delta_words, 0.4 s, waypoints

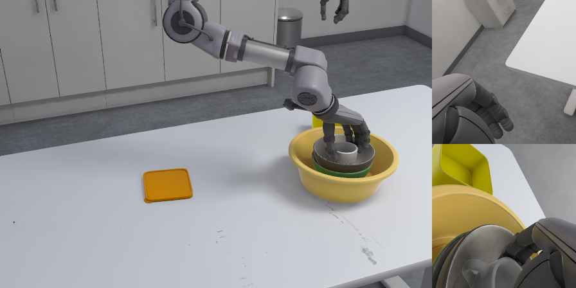R 314 715 1201, 20 96 -22, 74 0 68, 52, tips 15 13 124, 23 79 125, 5 80 125, -13 72 121, -33 73 109. L 388 591 1882, -17 98 2, -97 -17 14, 26, tips 15 -27 124, 22 -67 125, 5 -68 125, -13 -67 122, -32 -68 110. Base. Camera 801, 0 50 87, 100 0 0

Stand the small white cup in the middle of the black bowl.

R down 8 tipaway 0 close 15t503529494i498482497m500489497r500497499l500500500 L right 0t500500500i500500500m500500500r500500500l500500500 B500500500
